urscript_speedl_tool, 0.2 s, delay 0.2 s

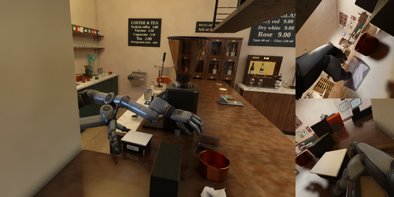R -88 447 763, 83 48 -28, -33 2 -95, 96, tips 15 -27 115, 33 141 99, 6 135 116, -12 33 68. L 238 380 733, 64 76 -7, -54 52 66, 41, tips 17 -18 123, 26 -76 125, 6 -76 125, -15 -76 121. Camera 477, 1 29 96, 100 -4 0

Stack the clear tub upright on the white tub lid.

speedl(in_tool([0.000, 0.000, 0.000, 0.00, 0.00, 0.00]), a=5) # right
rq_move(0) # right
set_thumb([0.000, 0.000, 0.000]) # right
set_index([0.000, 0.000, 0.000]) # right
set_middle([0.000, 0.000, 0.000]) # right
set_ring([0.000, 0.000, 0.000]) # right
speedl(in_tool([0.013, 0.028, 0.066, 0.09, 0.04, -0.07]), a=5) # left
rq_move(145) # left
set_thumb([0.000, 0.000, 0.000]) # left
set_index([0.000, 0.000, 0.000]) # left
set_middle([0.000, 0.000, 0.000]) # left
set_ring([0.000, 0.000, 0.000]) # left
